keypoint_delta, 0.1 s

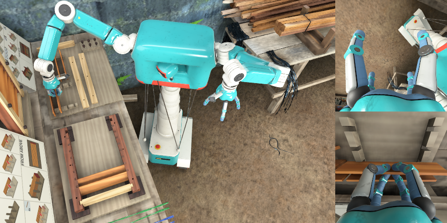R -561 1185 956, 0 100 0, -38 0 -93, 9, tips 0 -12 123, 12 0 123, 0 10 123, -10 0 123. L 293 910 702, 0 100 0, -99 0 10, 126, tips 0 73 123, 73 0 123, 0 -73 123, -73 0 123. Base. Camera 1253, 5 81 58, 100 -6 0

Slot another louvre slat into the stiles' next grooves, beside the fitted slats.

R506456492500500493505500509t500509496i487500493m500487493r514500493 L501500500499500500499500500 B500500500
